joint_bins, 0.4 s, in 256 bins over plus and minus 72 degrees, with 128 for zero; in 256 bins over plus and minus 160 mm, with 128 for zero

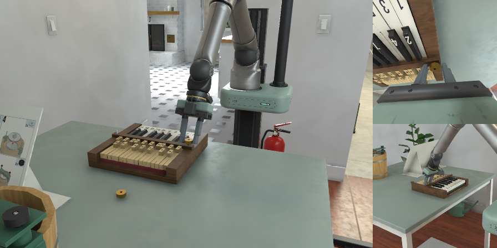R joints 5 41 0 101 2 14 -1, 662 -52 86, 42 -3 -91, 9 100 0, 36. Torso joints 492. Base. Camera 1494 266 464, -87 -34 -34, -37 93 0

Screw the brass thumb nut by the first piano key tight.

128 135 127 109 128 163 129 84 128 128 128 128
